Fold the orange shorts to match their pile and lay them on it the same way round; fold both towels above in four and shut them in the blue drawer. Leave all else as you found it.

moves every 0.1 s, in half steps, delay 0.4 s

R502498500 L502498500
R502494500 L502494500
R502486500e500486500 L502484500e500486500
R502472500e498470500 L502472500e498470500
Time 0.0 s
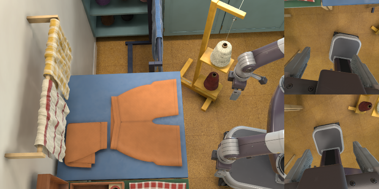C566 R585817401499600500520500598094e646727409 L563818320501600500520500598094e623728318

R502458500e498458500 L502460502e498458500
R502450502e502456500 L502450502e502456500
R500444502e504454500 L500444500e504454500
R500446500e502452500 L502446500e502452500
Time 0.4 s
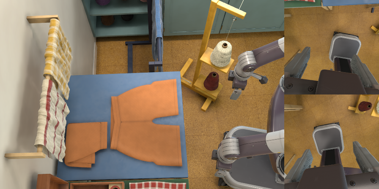C566 R585814401499600500520500598094e646726409 L563816320501600500520500598094e623727318

R502454500e500456500 L502454500e500454500
R502458500e500458500 L502458500e500458500
R502460500e500460500 L502460500e500460500
R502460500e500460500 L500458500e500460500
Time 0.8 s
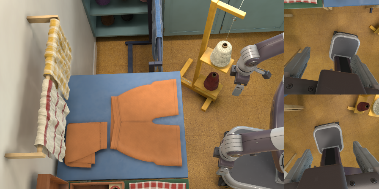C566 R585803401499600500520500598094e647716409 L563805320501600500520500598094e624718318

R502458500e500460500 L500458502e500458500
R500458500e500460500 L502458502e500458500
R502458502e500460500 L502458500e500460500
R502460502e500460500 L502458500e500460500
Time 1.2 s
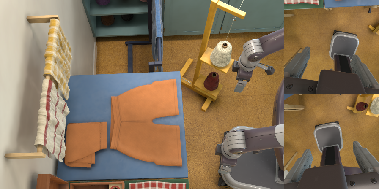C566 R585794401499600500520500598094e646707409 L563796320501600500520500598094e624708318

R502466500e498462500 L502464500e498462500
R502476500e494468499 L502476500e496468500
hold
hold
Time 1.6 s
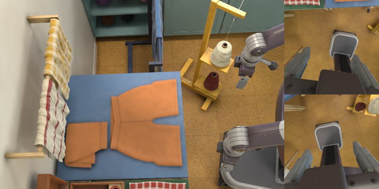C566 R585785401499600500520500598094e647698409 L563787320501600500520500598094e624699318

hold
hold
hold
R502498502500496500500 L498498502500500502500
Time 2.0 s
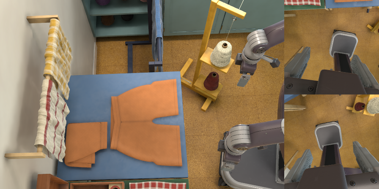C566 R585782401500600500520500598094e646691409 L563783320501600500520499598094e623693318

R500500502500492500500 L492496505501500506500
R500500504500490500500 L488496505501500508500
R502500504500488500500 L488496505501500508500
R502502504500486500500 L488496505503498508500
R502502504500484500500 L487496507503498510500
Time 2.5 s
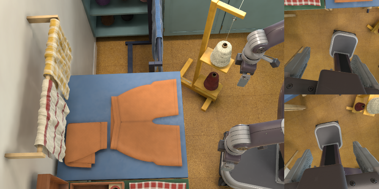C566 R585782401499600500519500598094e646692409 L563783320500600500520500598094e623693318

R503502506500482500500 L483496508501500512500
R501502506500480500500 L481494508501500512500
R501504506500478500500 L477494508503500514500
R501504508500476500500 L475494510503498516500
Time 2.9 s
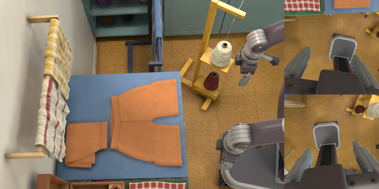C566 R585782402500600500510500599094e645692409 L560783321495600501520500598094e623693318

R503504510500472500500 L471492511504498518500
R503504510500470502500 L469492513504500520500
R503504510500468502500 L467492515504500522500
R501506510500466500500 L467492513504498522500
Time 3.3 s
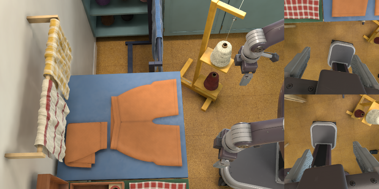C566 R585783403500600500495500600094e645692409 L555782323486599503519500598094e624693318

R501506510500466500500 L465490513504498522500
R501506510500464500500 L463490515504498524500
R503506510500464500500 L461490516504498524500
R503508512500464500500 L463490515504498524500
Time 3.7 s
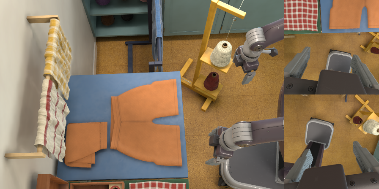C566 R585784405499600500473500596094e645692410 L548781325472596505519500598094e625693319

R501506512500464500500 L465490513504498524500
R501506510500466500500 L465490513504498524500
R501506508500468500500 L467490513504500522500
R501504508500468500500 L469492513504500520500
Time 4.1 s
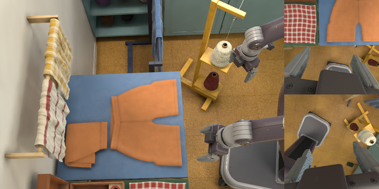C566 R585786407500600500449500586094e644692410 L540780328457590507517500599094e624693319

R501504508500470500500 L471492513502498520500
R503504508500474500500 L475490510502498518500
R503504508500478500500 L479490510503500516500
R503502508500480502500 L481492508503500514500
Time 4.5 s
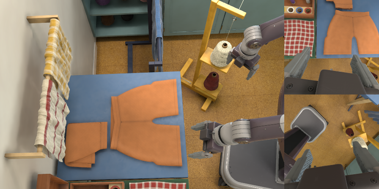C566 R585788410500600499428500570094e642693410 L532778331442581509516500599094e623694320

R503502506500482502500 L483494508503500512500
R502502504502484500500 L487494507503500510500
R500502504502486500500 L489494507503500510500
R500500502500488500500 L488494505501500508500e492498503
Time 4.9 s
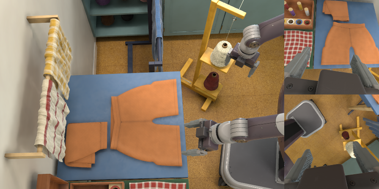C566 R585789411500600499416501554094e642693411 L526777333432573509514501599094e621695320

R502500502500490500500 L490496505501500508500e490498503
R502502504500492500500 L492496505e492498503
R502502502500494500500 L498498502500500504500e498500500
R502498500 Le500500500
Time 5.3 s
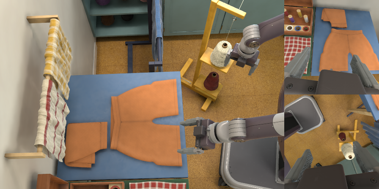C566 R585790413500600500409500542094e641693411 L522776334427567510514500599094e619696321

hold
hold
hold
hold
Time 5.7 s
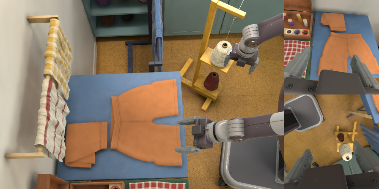C566 R585790413500600500407500537094e640692411 L520775335424564510514500599094e617696321

L502496500
R504498500 L504496500
L504496500
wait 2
R502498502
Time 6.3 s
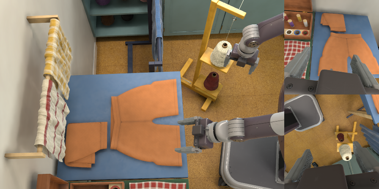C566 R585790413500600500407500536094e640692411 L520775335424564510514500599094e618696321

B501503497
R502498500 B504510488
B509522476
B514533464
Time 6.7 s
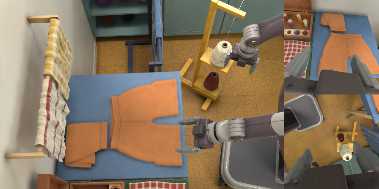C566 R585790413500600500407500536094e641692411 L520775335424564510514500599094e618695321

B519542453
B523550444
B525555438
B527558434
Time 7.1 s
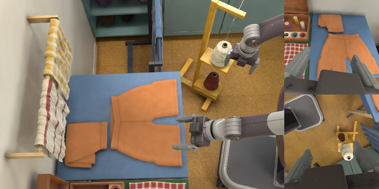C566 R585790412500600500409500541094e640692408 L516774338424564514519501598094e614695319

B528559433
B527557435
B525553439
B521547446
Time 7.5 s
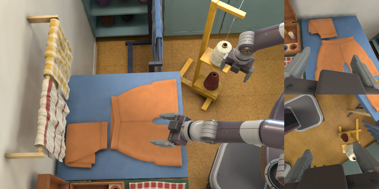C566 R579790405500600500417500556094e634692393 L499775343428564527535500594094e594695309

B517540455
B513530466
B508519478
B503508491
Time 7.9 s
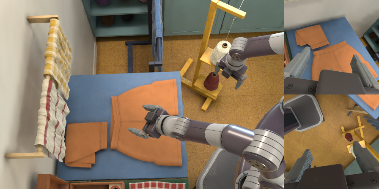C566 R572790399500600500429500571094e624692377 L481775354435564540552500585094e568695303

hold
hold
hold
hold
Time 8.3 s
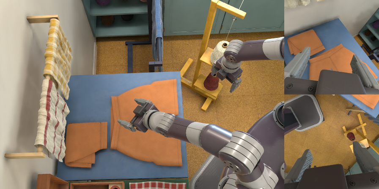C566 R568790397500600500436500577094e617692369 L474775360439564546560500580094e554695301

hold
hold
hold
hold
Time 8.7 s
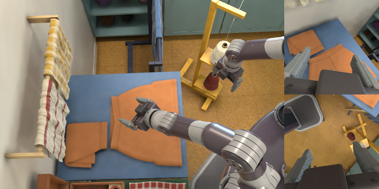C566 R569790398500600500436500577094e617692369 L475775361438564545560501580094e554695301

R496504502500502502460 L498506504500498500460
R490510505498504504460 L495514509500496498460
R485516509498506504465 L491520513498496498460
R483518512499506506500 L491522515498496498486
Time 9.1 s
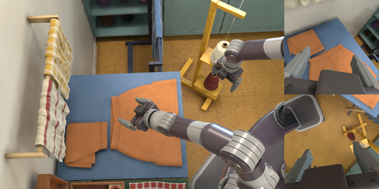C566 R569790398500600500436500577094e617692369 L475775360438564546560500580094e554695301

R481520512499508508500 L491526517498496496500
R479522512497510508500 L492528521498494496500
R475526514497510508500 L488534523500494496500
R470530519497512510500 L484540528500492496500
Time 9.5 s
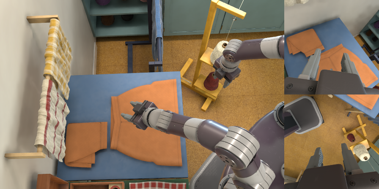C566 R566793399498600499438499579044e615693371 L473778363438565544558500582044e551696304

R466534519497514512500 L483546532497492494500
R462538524495514514500 L481550536497490494500
R458542526495516514500 L479554538497490494500
R454546528495518516500 L478558540495488494500
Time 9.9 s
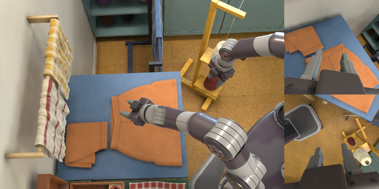C566 R561798402492600497444498583044e610695375 L470786368439568540554499584044e545699310

R452548528496518518500 L476562544495488492500
R451548531496520518500 L476564546497488492500
R449550531495520516500 L476564544497488492500
R451550531493520517500 L476564544497488492500
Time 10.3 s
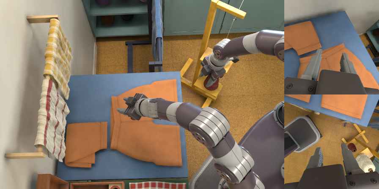C566 R552807408482598495454496589044e602700382 L465797376439572534548499588044e536706321

R451548531494518519500 L474562545497488492500
R453546530496518518500 L476560544497488494500
R456542526497518516500 L478554540497490494500
R460538524497516514500 L479550536497490494500
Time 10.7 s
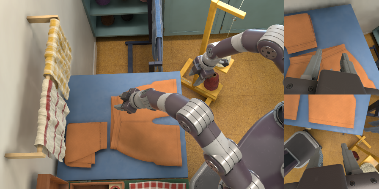C566 R540819414470595494468496595044e594709390 L460812386441576526539499592044e528718333

R464534521495514514500 L481544534500492496500
R466530521497512512500 L483542530500492496500
R471526517497512510500 L486536525500494496500
R475522514497510510500 L488528521500494496500
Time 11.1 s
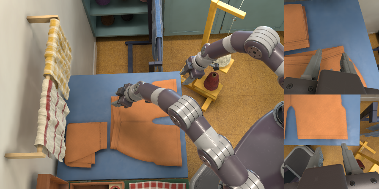C566 R530829421458591495481497598044e587720397 L454825395443580519531500595044e523734342

R479518512499508510500 L489524517500494498500
R483516510499506508500 L491520515500496498500
R485512507499506506500 L493518513
R487510507498506504500 L495514510500498500500
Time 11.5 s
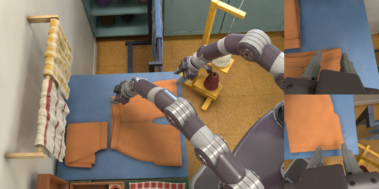C566 R523836425451587496490499600044e584729400 L450834402446583515526500597044e520749347

R492506503 L496508504
L500500500500498500500
hold
hold
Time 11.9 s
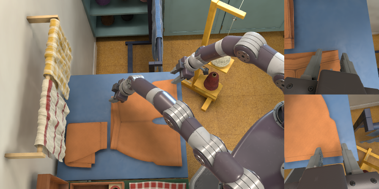C566 R519839428446584497495500600044e583735402 L448839405447584513523500597044e519761349

hold
hold
L502498496
hold
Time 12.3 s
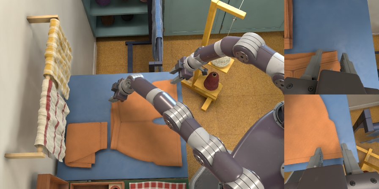C566 R518840428446584498496500600044e582736402 L448840406447584512522500598044e519765349

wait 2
R502498498500500498496 L502500498500502500497
R500500500500500496500 L502504498500502502500
R500502500499500494500 L502508498
R500502500499500492500 L502508500500502502500
R500504500499500488500 L502512500500502504500
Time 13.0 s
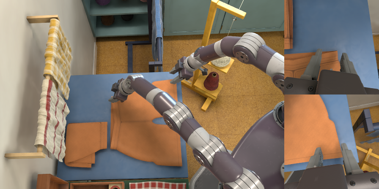C566 R518840428446584498496500600044e582736402 L448840406447584512522500598044e519765349

R500506500499500486500 L504514498500502504500
R500510498499500486500 L504518498500504504500
R502514498499498484500 L502520500500504504500
R502520500498498482500 L502524500498504504500
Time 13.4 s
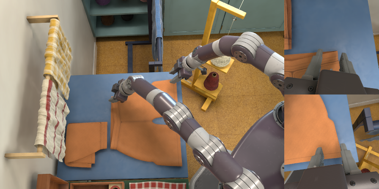C566 R518841428449586497496501600040e580736403 L448842406446583513523500597041e519766349

R502524500498500480500 L502522500499504506500
R502526500498500480500 L502522500
R504526500498500482500 L502520498500502504500
R504524500499500484500 L502518496
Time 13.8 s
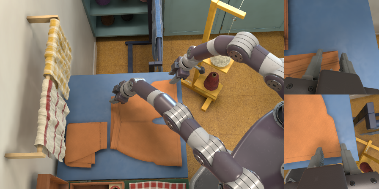C566 R518843428459591496496503600040e576737403 L448846406444582514525501597041e520769350

R504522500499500488500 L502516496
R504522498501500492500 L502512498
R504522498 L504510498
R502520498 L504506498
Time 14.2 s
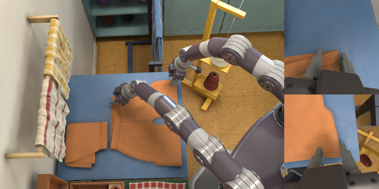C566 R518849429473596494496505600040e572743404 L448851407442580514527503596041e520774350

R502516500 L504508496
R502510500
hold
hold
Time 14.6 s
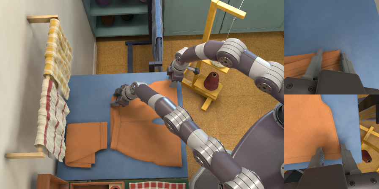C566 R519854429480598494496505600040e570748404 L447854407441580515528503596041e520777350

R502506496498500500494 L501508494498500498494
R501506490 L501508490
R503506484 L499508484498500500494
R502506480500500500494 L498506478
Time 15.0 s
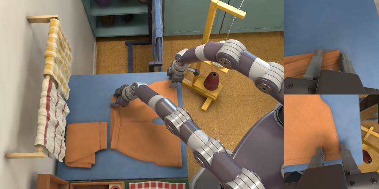C566 R519856429479598495496504600040e569749404 L447854407441579515528502596041e520778350

R502506480 L498506478498500498494
R503506484498500500494 L498506482
L499506486498500498494
R503506494498500498494
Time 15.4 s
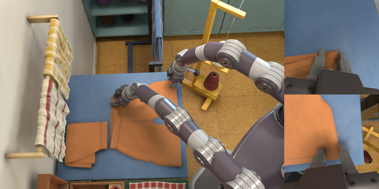C566 R519856428479598495496504600034e569749404 L447854406441579515528502596031e520777349

R504506496 L501506492500500500494
R504506496498500500494
L501506494498498500495
R504506498500500500496
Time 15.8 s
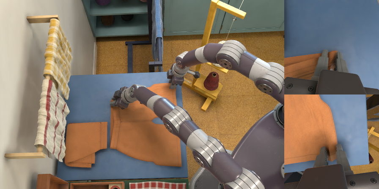C566 R518856426478598495496504600023e569748403 L447854404441580515528502596019e519774349

L502506496500500498497
R504506498500500498497 L501506494500500498500
hold
hold
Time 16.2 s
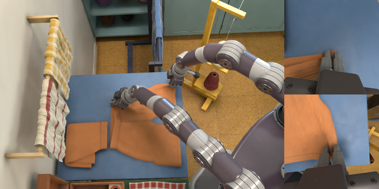C566 R518856425479598495496505600011e569748403 L447854403441579515528502596008e519774349

R504498498502500500500 L501502494500500500497
R504488498504500500500 L501498494502498500504
R502480498504500500504 L501492494504498498500
R502472496506500499500 L501486494504498498500
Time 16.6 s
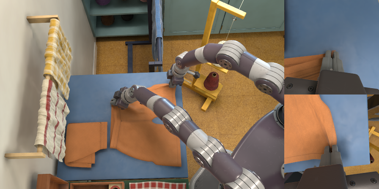C566 R518856425479598495496505600005e569748402 L447854403441580515528502596005e519774349

R501470494508500497500 L501482494504498498500
R499466494508500499500 L499478494506498499500
R501462494508500499500 L501478494508498499500
R501458490508500499500 L501474492508498497500
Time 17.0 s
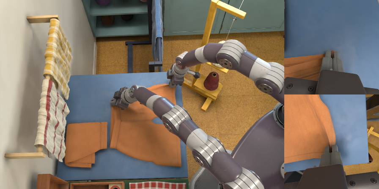C566 R518854425479598497497503600005e569745401 L447854403442580516527500596005e519771349

R501454486508500497500 L501472490508496497500
R502450480506500497500 L501470488508496497500
R504446474506500497500 L500468482510496497500
R505444467506500497500 L502466478510496497500
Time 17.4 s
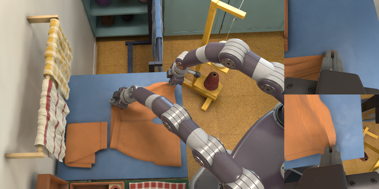C566 R518847424479598502497497600005e570739398 L447850403443580519526496596005e518766348

R504444459508500499500 L504466474510494497500
R504444451508500499500 L501466472510494497500
R505448445508500497500 L501468468510494497500
R505450439508500497500 L501470464512494497500
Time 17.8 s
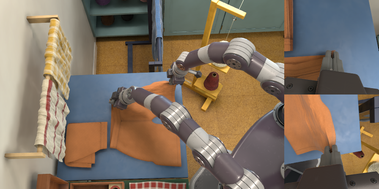C566 R518837420480598507497492600005e572730393 L446844400444580522523489597005e517757346

R504456435508500497500 L500472460512496497500
R504464433506500497500 L502476460512496497500
R506470431506500497500 L502480460512494497500e496472474
R506476431508500497500 L502484460510494499500e494476476
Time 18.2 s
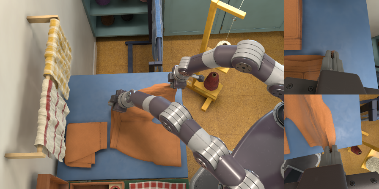C566 R519825410481597513497486599005e575720383 L447837395445579526520482596005e516747342

R506482433508500497500e502492474 L502488460510496499500e501488470
R506490435506500497500e497488462 L503492462510496497500
R507494441506500497500e495492464 L503496464510496497500
R505498447506500499500e495498468 L503496468508496499500
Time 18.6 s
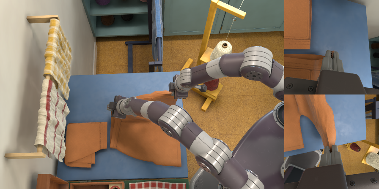C566 R519817396482597518497481598005e578713373 L447833387446578531516473595005e515739336

R506502451504500500500e497504472 L503500470508496499500
R504502457504500500500 L502498474506496499500
R505502463 L502500478506498499500
R505502467502500498500 L500500482504498500500
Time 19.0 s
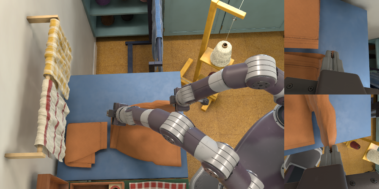C566 R520814382483596524497476597005e579710364 L447831379447577535512466593005e517738328

R505502471502500498500 L503500484504498500500
R504504474504500500500 L503500484504498500500
R504504478 L501500486504498502500
R504502482 L501500490
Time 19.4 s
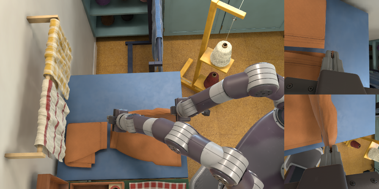C566 R520815372483595527497473596005e578711358 L447831373447576537510462592005e521741322

R505500490 L501498494502498500500
hold
hold
hold
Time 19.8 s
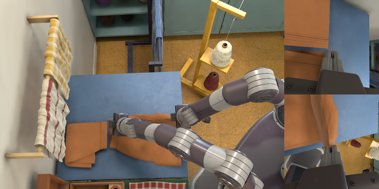C566 R521816367484594529497470595005e578712354 L447832370447575539509459591005e523744318

hold
hold
hold
hold
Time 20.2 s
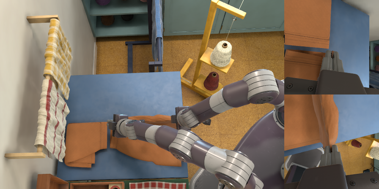C566 R521817365484595528497471596005e578712354 L447832369447575539508458591005e523744317

L502498500e496498502
Re498498500 L502500500e490494505
hold
L502500500498500500500
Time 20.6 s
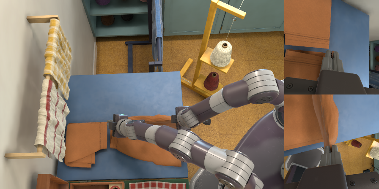C566 R521817365484594528497471596005e578712354 L447832369447575539508458591005e523744317

hold
Re502500500 L502498500500500500500e492494505
R502496504 Le494496505
R499492516498500500500 L502496502
